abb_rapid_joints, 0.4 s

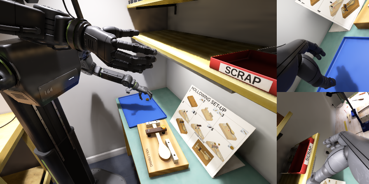R joints 143 40 -120 133 -133 69 22, 515 -80 646, 74 65 -16, 59 -75 -30, 81, tips 13 -10 103, 18 89 104, 3 90 105, -11 90 102, -24 88 86. L joints -44 36 22 107 24 -26 14, 310 489 123, 15 17 -97, -97 -17 -18, 56, tips 12 -5 104, 20 -74 106, 5 -73 105, -8 -34 56, -18 -33 50. Torso joints 919. Base. Camera 619 -371 703, -34 80 -49, 93 35 -8
T_ROB_R: MoveAbsJ [142.6,40.1,-120.3,133.5,-133.4,68.5,22.1], vmax, fine, tool0;
T_ROB_R: g_MoveTo 80.6;
T_ROB_R: Set_thumb [12.5,-10.4,103.3];
T_ROB_R: Set_index [17.8,89.0,104.3];
T_ROB_R: Set_middle [3.3,89.6,105.3];
T_ROB_R: Set_ring [-10.6,89.9,102.2];
T_ROB_R: Set_little [-23.6,87.9,85.8];
T_ROB_L: MoveAbsJ [-44.4,35.9,22.3,106.9,24.2,-26.4,13.9], vmax, fine, tool0;
T_ROB_L: g_MoveTo 56.0;
T_ROB_L: Set_thumb [12.3,-5.0,104.5];
T_ROB_L: Set_index [19.8,-73.9,105.6];
T_ROB_L: Set_middle [4.8,-73.3,105.1];
T_ROB_L: Set_ring [-8.3,-33.5,55.8];
T_ROB_L: Set_little [-18.0,-32.8,50.4];
Set_torso [919.3];
Set_base [0.0,0.0,0.0];

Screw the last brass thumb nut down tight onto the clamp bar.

T_ROB_L: MoveAbsJ [-38.6,29.8,30.1,101.9,22.9,-37.0,21.7], vmax, fine, tool0;
T_ROB_L: Set_thumb [12.3,-4.8,104.5];
T_ROB_L: Set_index [19.8,-74.0,105.6];
T_ROB_L: Set_middle [4.8,-73.4,105.1];
T_ROB_L: Set_ring [-8.3,-33.4,55.8];
T_ROB_L: Set_little [-17.8,-32.9,50.5];
Set_base [0.0,-0.1,0.0];
